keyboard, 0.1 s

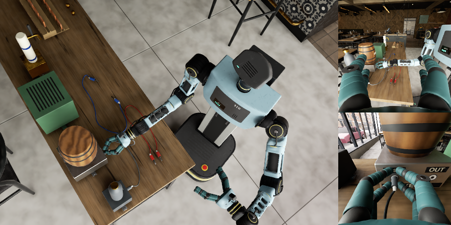R -143 1614 460, -80 23 -55, -57 0 82, 4, tips 18 -10 131, 19 10 131, -19 13 132, -19 -13 132. L 317 1278 249, -65 7 75, 76 2 66, 112, tips 19 66 131, 19 -66 131, -19 -66 131, -19 66 131. Base. Camera 1683, 11 91 39, 99 -12 0

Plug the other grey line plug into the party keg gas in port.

R> x4 middle 0 15 8 ring 0 -14 8
